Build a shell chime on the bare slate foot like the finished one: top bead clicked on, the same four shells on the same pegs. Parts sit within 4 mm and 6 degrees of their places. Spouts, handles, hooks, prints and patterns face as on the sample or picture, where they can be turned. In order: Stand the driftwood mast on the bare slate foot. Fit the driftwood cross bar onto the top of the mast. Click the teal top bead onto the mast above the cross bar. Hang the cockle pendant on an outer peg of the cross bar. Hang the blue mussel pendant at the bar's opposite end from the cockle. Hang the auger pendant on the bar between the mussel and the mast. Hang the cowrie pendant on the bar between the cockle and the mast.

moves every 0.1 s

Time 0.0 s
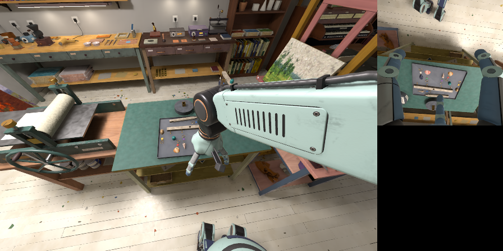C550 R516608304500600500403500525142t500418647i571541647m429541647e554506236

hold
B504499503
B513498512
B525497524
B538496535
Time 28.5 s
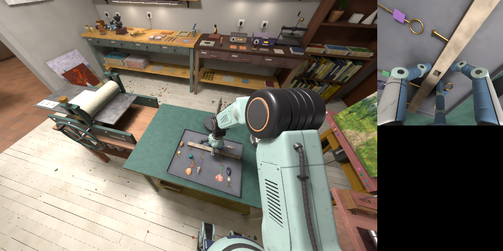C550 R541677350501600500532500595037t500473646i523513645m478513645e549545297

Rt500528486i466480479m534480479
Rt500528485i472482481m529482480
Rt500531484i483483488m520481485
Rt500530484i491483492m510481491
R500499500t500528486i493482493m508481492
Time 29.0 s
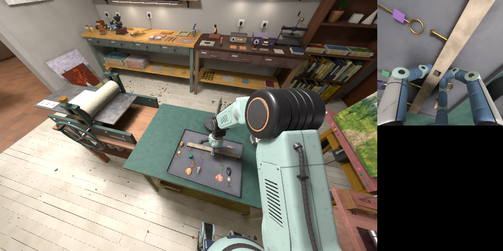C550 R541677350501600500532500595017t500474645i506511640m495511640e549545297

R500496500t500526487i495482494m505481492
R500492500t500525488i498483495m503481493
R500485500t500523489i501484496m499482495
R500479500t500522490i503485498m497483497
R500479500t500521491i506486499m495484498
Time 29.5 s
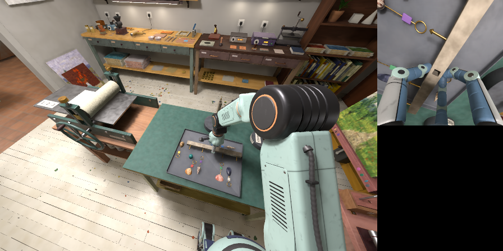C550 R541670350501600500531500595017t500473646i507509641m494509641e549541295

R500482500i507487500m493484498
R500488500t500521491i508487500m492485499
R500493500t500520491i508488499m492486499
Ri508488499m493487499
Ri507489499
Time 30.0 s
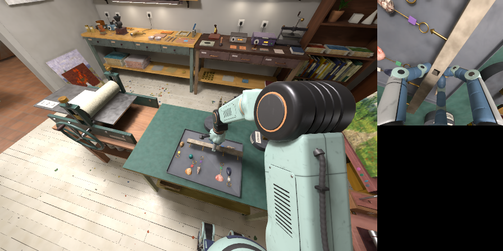C550 R541665349501600500532500595020t500472646i511508642m491509642e549538292

Rt500521491i505488499
Rt500523490i503487498m496485498
R500499500m496485497
R500493502e500493501
R501484503e500483503
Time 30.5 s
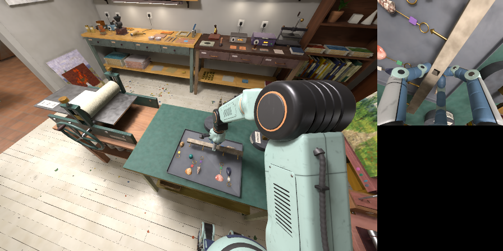C550 R541664350501600500532500595020t500472646i511508642m491509642e549538293

R501478504m495486498e499475505
R501481502500500500500e498474507
R499489498e498481506
R498498495499500501500e499492504
hold
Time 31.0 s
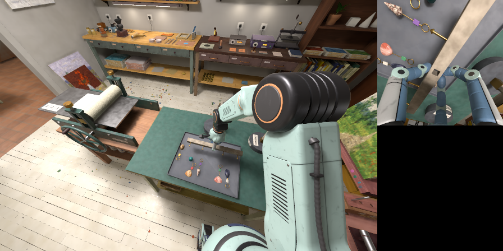C550 R541666350501600499532500595020t500472646i511508642m491509642e549536295

hold
hold
R501499501
Ri504488499
B500505500
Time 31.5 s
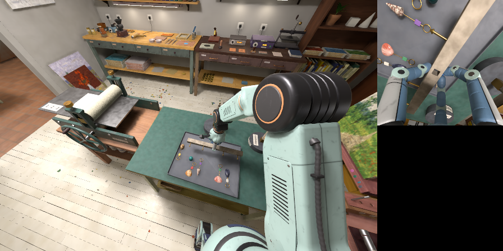C550 R541666350500600500532500595020t500472646i511508643m491509642e549536295

B500512500
Rt500522490i504488498m494487499 B500518500
B500518500
B500512500
hold
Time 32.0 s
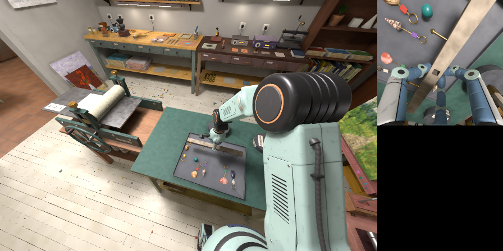C550 R542666350501600500532500595020t500472646i511509642m491509642e550536295

R503499499500500500500
R502499500
hold
hold
hold
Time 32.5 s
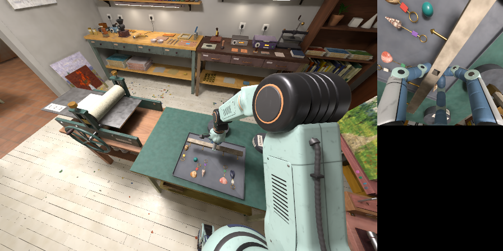C550 R542666350501600499532500595020t500472646i511509642m491509642e549536295

R500499500
hold
hold
hold
B500502500
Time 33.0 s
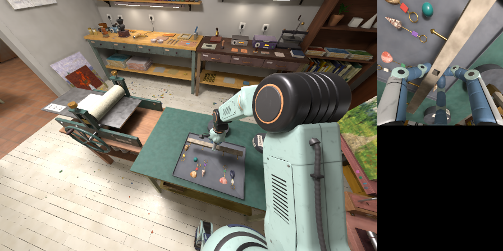C550 R541665350501600500532500595020t500472646i511509642m491509642e549536295

B501507500
B503514500
B504522500
B504528500
B505530500
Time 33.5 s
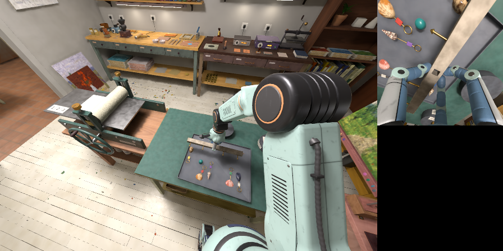C550 R541665350501600500532500595020t500472646i511509642m491509642e549536295

B505531500
B505529500
B504525500
B503519500
B502511500
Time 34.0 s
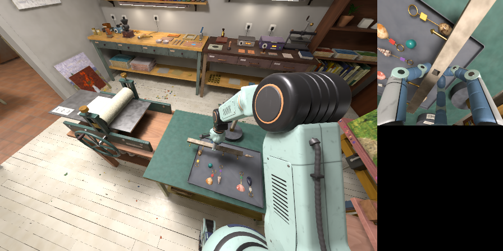C550 R542665350501600499532500595020t500472646i511509642m491509642e550536295

hold
hold
hold
hold
hold
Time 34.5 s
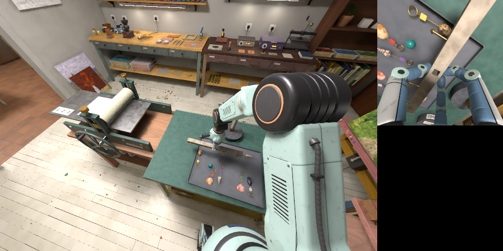C550 R541665350501600500532500595020t500472646i511509642m491509642e549536295

hold
hold
R504494506t500531483i500486496m499485496
R508488514499499500500t500538476i491481490m508480490
R513479523498499500500i490480489m508479489
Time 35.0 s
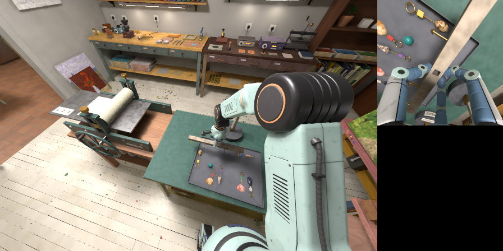C550 R544662355501600498531501595020t500474645i510509642m491509642e550536296

R517471530498498500500t500533481i491479489m508478489
R519465533498498500500i492478489m507477489
R519462531498498500500
R519460529t500530485i479484482m521484482
R520459528499499501500
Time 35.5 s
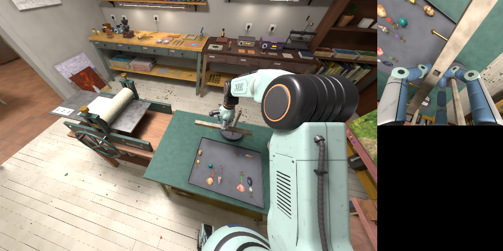C550 R554641372500600495528504596017t500474645i507510641m495510641e555538297

R521459527498499501500
R521460526498498500500i484483485m515482485
R523461526
R525465525500499500500
R529472525500499500500i485482484m515481484
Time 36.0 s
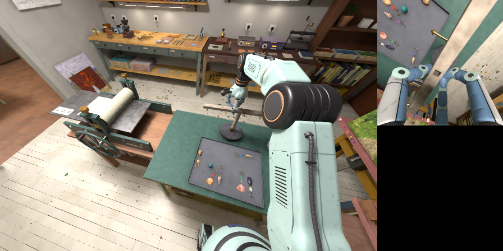C550 R567620386499600493525507597017t500474645i506511641m495511641e561546303

R530482523501499500500
R531494521501499500500
R530503518502498500500i485481485m514480484
R523509512
R514508507
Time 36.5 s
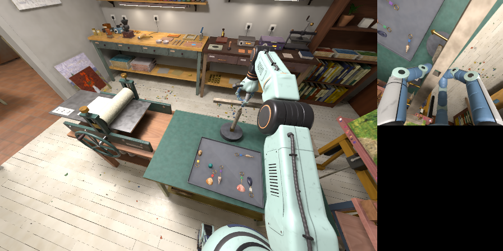C550 R581619394499600495523505597017t500474645i506510641m495510640e568565312

R506505503501500500500
hold
R500500500t500530484i486481485m513480485
hold
hold
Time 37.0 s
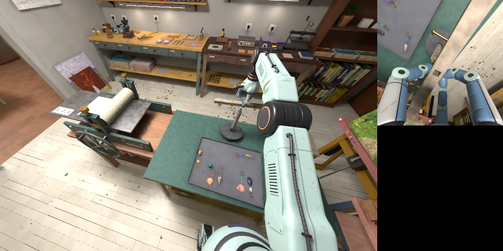C550 R583621395499600496523504597017t500474645i506510641m495510640e569567313

Ri487481486
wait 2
R499499499
R498500497m512479486
R497500495
R497500495499500500500i488480487
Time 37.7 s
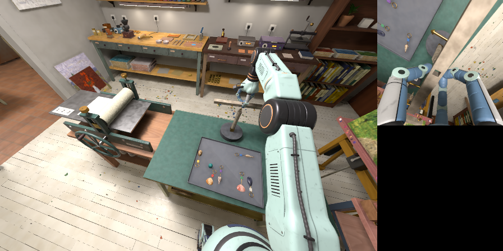C550 R582621394499600496523504597017t500474645i506510641m495510641e569563311

R498501495
R498503497
R499503498
R500504499i489480487m511479486
R500505500
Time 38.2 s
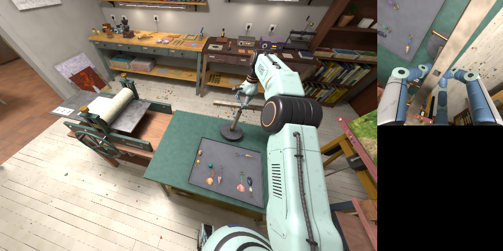C550 R581622393499600495523505597017t500474645i506510641m495510641e568560310

R500506500
R500506500
R500504500t500531483i490480488m510479487
R500505500
R500505500
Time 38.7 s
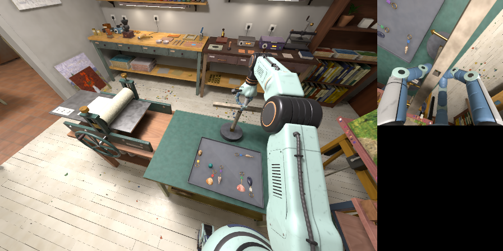C550 R581626393499600495523505597017t500474645i506510641m495510641e568560310

R500505501
R500505502
R500505503m509478487
R501505503
R501504503
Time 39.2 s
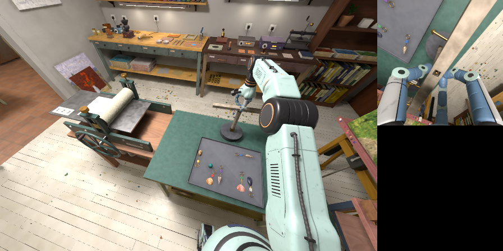C550 R581628394499600495523505597017t500474645i506510641m495510641e569563311

R501504502i491479489m508478488
R500505502
R500505501
R500506500
R500505500
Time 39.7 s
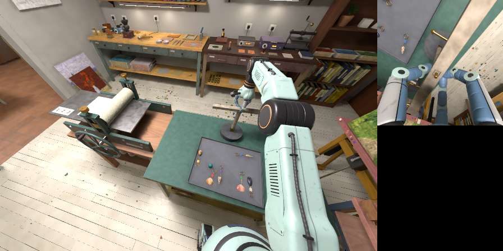C550 R582631395499600495523505597017t500474645i507510641m495510641e569564312

R500507500
R500509500i492479489m507478488
R500500501500500500500
R500500501
hold
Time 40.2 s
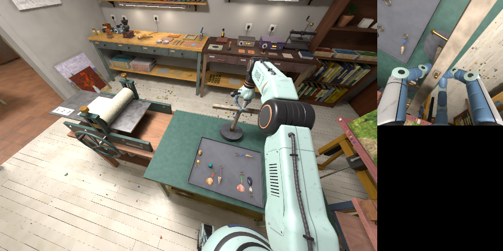C550 R582631395499600495523505597017t500474645i507510641m494510640e569564312

Rt500532482i493479489m507477489
hold
hold
R500501500t500530483i493481490m507479489
Rt500516494i495492496m505491496
Rt500499500i500500501m500500501
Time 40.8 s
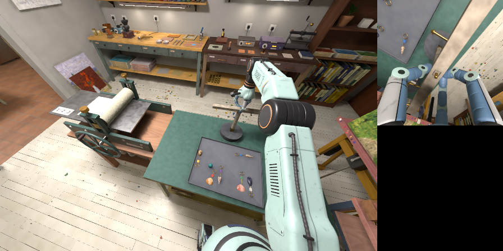C550 R582631395499600495523505597018t500474645i507510641m494510641e569564312

Rt500498500i502501500m498501500
R500501500t500496500i504502500m496502500
Rt500493500i514505502m486506502
Rt500492500i519507504m480507504
Rt500496501i516504504m483504504
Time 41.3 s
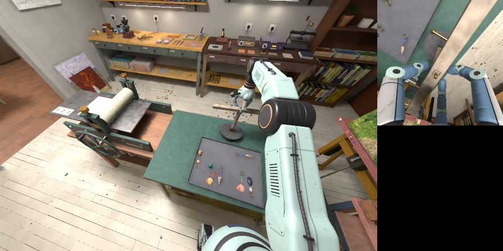C550 R582631395499600495523505597043t500464646i521516644m479516644e569564312

Rt500502501i509502503m490501503
R500499500i504500502
R500498500m498500501
R500494500
R500488501499501500500
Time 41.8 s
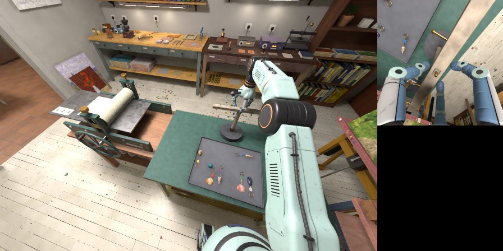C550 R582629395499600495523505597049t500467647i528517647m472517646e569564312

R500484501
R500485500
R500489500i501500500
hold
hold
